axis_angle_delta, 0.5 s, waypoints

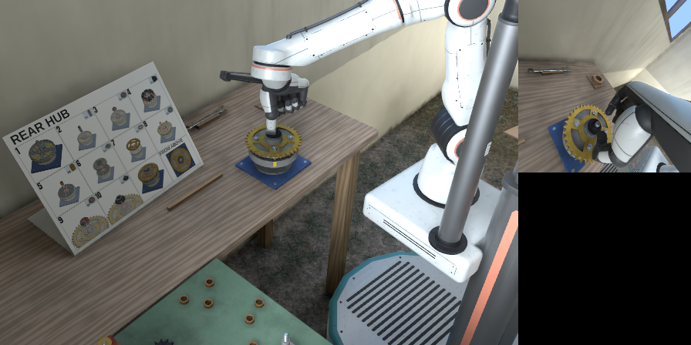R 421 289 148, 2 -2 -100, 61 -79 3, 25, tips 23 34 155, 23 100 156, 9 62 105, -14 57 93, -30 56 82. Base. Camera -481 1053 957, 61 -47 -64, -62 -78 -1

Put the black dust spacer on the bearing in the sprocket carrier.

position: -4.3 1.0 5.8; rotation: 0.08 0.52 0.85 0.7; gripper: 2.6; thumb: 0.0 0.0 0.0; index: 0.0 0.0 0.0; middle: 0.0 0.0 0.1; ring: 0.0 0.0 0.0; little: 0.0 0.0 0.3
base: 0.0 0.0 0.0
